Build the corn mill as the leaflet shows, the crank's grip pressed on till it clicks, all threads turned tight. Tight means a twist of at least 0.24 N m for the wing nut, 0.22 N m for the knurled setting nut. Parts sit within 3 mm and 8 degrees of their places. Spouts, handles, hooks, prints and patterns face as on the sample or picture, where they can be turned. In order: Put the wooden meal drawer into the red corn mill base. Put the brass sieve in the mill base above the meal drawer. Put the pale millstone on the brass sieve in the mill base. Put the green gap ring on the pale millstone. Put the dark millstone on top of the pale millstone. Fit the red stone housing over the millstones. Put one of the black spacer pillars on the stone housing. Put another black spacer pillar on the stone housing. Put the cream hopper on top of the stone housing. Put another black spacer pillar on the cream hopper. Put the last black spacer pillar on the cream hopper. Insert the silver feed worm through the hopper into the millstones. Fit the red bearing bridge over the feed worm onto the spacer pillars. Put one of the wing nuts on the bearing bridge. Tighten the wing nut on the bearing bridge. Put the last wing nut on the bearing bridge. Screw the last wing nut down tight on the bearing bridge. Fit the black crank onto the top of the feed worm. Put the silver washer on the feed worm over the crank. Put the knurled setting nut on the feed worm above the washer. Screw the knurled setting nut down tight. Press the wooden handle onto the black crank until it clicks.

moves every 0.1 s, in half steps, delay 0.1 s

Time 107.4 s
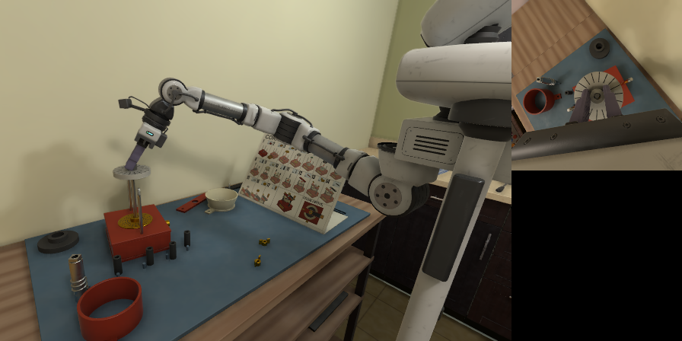C517 R419554415451586483467500594024e530527454

hold
R502500500
R500514500
R500534502
R500556502
R500568500
R502574500
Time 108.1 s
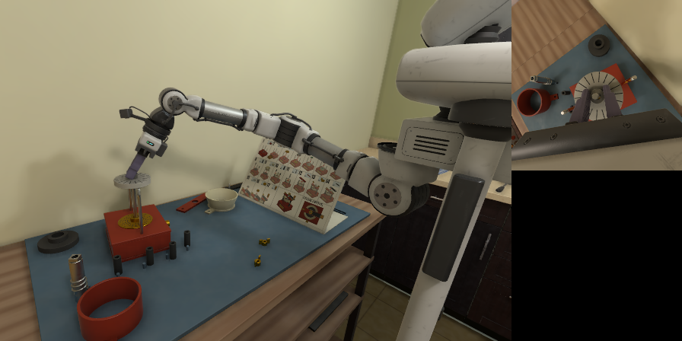C517 R419564415451586483467500594024e530531456

R500574500
R500574500
R500572500
R502560500
R502544500
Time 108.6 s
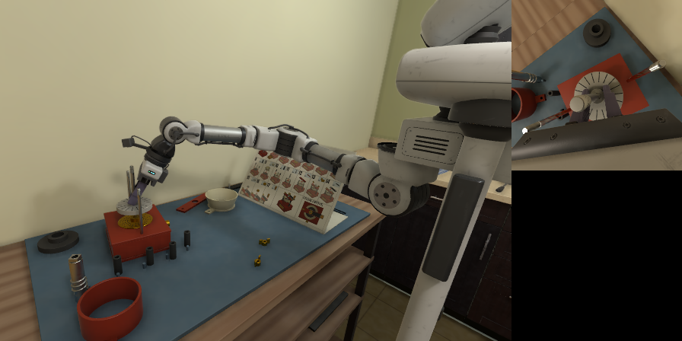C517 R419582415451586483467500594024e531540459

R502526498
R500512500
R500502500
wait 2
R500498500500500502533
hold
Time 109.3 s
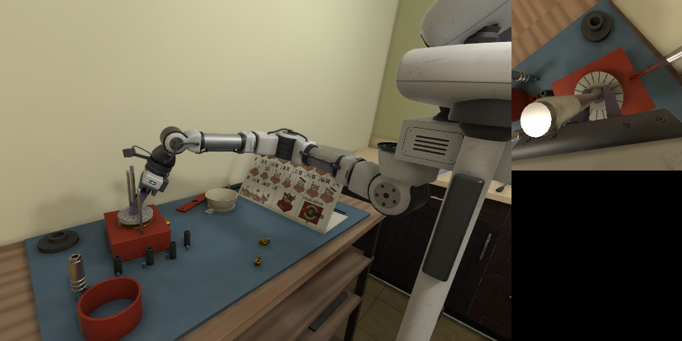C517 R419586415451586483467500594024e531542459

hold
hold
hold
hold
R506492502
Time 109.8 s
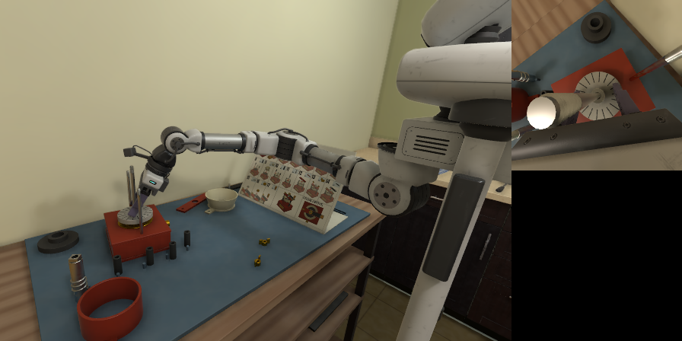C517 R419586415451585483467499594057e531542459

R516478504
R532456510
R548440516500500498500
R564424522
R578414526
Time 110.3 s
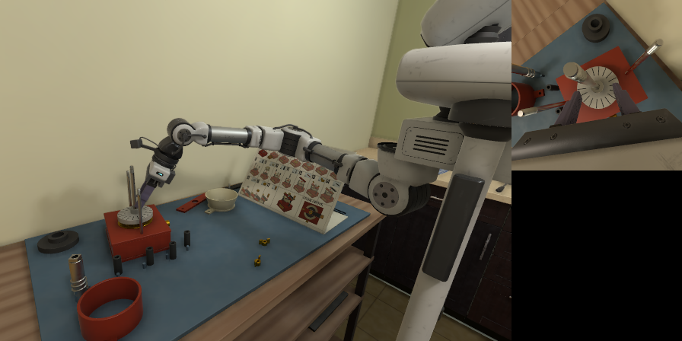C517 R426576417451586483467500594057e538536464

R588408528
R592408530
R594410530
R596410532
R596410532
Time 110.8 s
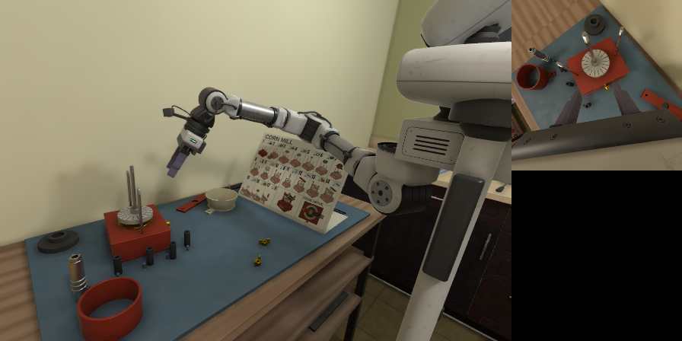C517 R449554425451586484467499594057e558525472

R596410530
R596410530
R596410530e574482510
R588416530
R576430524
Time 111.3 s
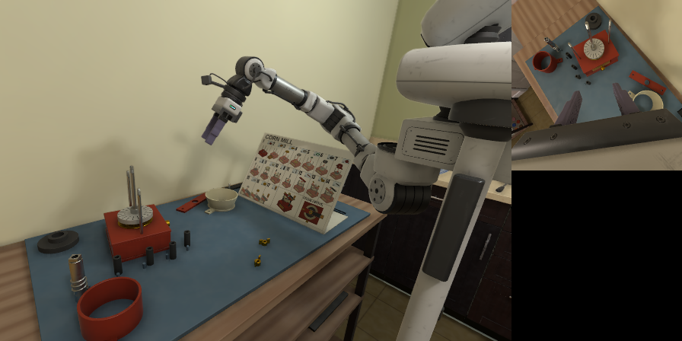C517 R473531432451586484467499595057e578519475

R558446520
R544460514
R526474510
R512488504
hold
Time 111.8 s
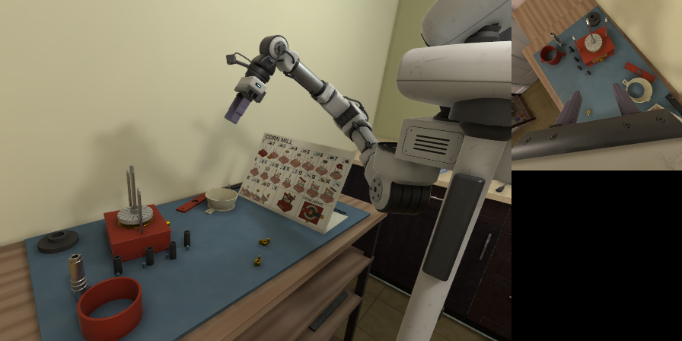C517 R484520436452586483467500594057e585516475

hold
hold
Re510488494
Re528464484
Re542444474
Re544436468
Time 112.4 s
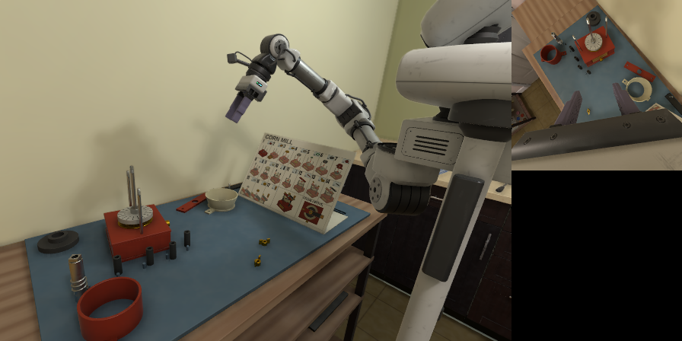C517 R484520436452586483467500594057e589510472

Re542438464
Re538438460
Re528454466
hold
R500500500
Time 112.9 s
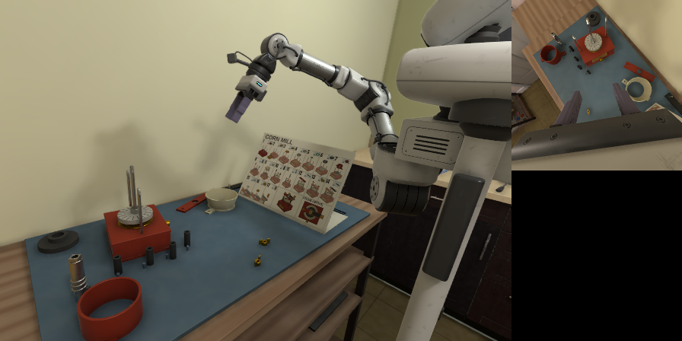C517 R484520436452586484467500594057e597498464

hold
hold
hold
B500497500
B500493500
B500487500
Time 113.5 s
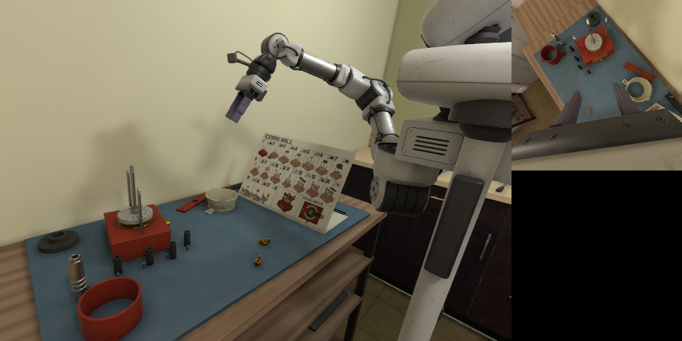C517 R485520437452586484467500594057e597498465

B500481500
B500475501
B501471501
B501467501
B501463501
